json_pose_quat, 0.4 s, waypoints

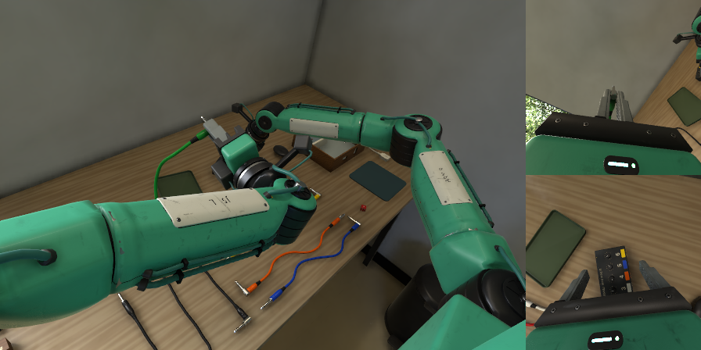R 772 -452 73, 47 18 -87, 37 -93 0, 95. L 572 -176 402, 97 -25 2, -7 -35 -94, 12. Camera 224 149 735, 43 -61 -67, -75 -65 12
{"right": {"position": [0.772, -0.452, 0.073], "rotation": [0.046, -0.949, -0.181, -0.255], "gripper": 0.095}, "left": {"position": [0.572, -0.176, 0.402], "rotation": [0.331, -0.522, 0.466, -0.633], "gripper": 0.012}}

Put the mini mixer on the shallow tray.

{"left": {"position": [0.571, -0.170, 0.399], "rotation": [0.374, -0.509, 0.483, -0.606], "gripper": 0.000}}
